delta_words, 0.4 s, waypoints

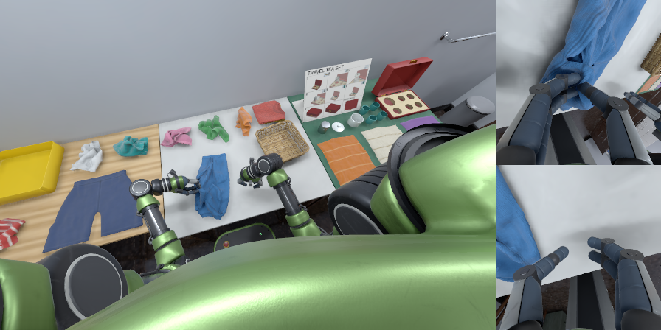R 11 784 276, 0 100 0, 100 0 1, 29, tips 0 -23 145, 12 22 147, -12 22 146. L -244 785 258, 51 85 14, 73 -51 46, 0, tips 0 6 146, 12 -6 147, -12 -6 147. Base. Camera 1658, 0 90 44, 100 0 0

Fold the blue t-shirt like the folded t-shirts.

R right 0 open 1t500500500i500500500m500500500 L right 21 down 11 away 5 tipnear 5 ccw 6 tipleft 9t500470481i500523487m500522488
